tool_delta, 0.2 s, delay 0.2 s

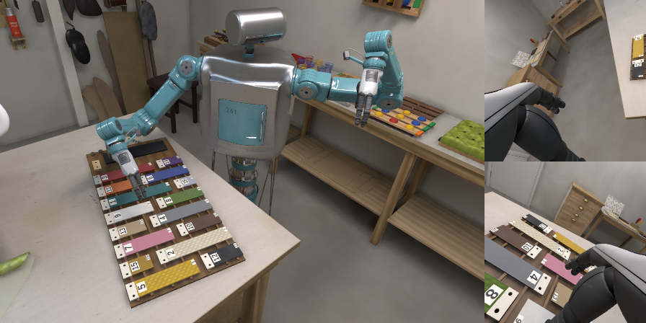R -327 801 922, 20 98 4, 43 -5 -90, 96, tips 15 -12 123, 21 106 124, 4 106 125. L 397 486 951, 0 100 0, 22 0 98, 96, tips 15 12 123, 21 -106 124, 4 -106 125. Base. Camera 937, 3 59 81, 100 -5 0

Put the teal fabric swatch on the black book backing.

R466434521506483496500 L500500500500500500500
